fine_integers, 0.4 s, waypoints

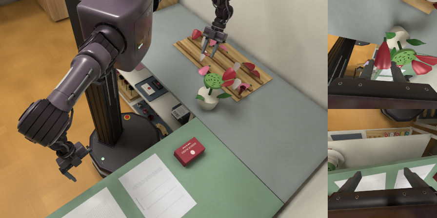R 69 -450 830, 42 0 -91, 42 89 19, 110. L 373 270 1011, -6 -50 -86, 95 -28 10, 43. Base. Camera 445 -725 1822, -15 57 -81, 93 36 8
6890,-45017,83046,6496,26382,1396,11000,37294,27024,101084,21893,15890,-4977,4295,0,0,0

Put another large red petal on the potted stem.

6898,-45031,83038,6491,26383,1378,11000,43195,14886,102594,18845,17492,-6524,3902,1,5,-4
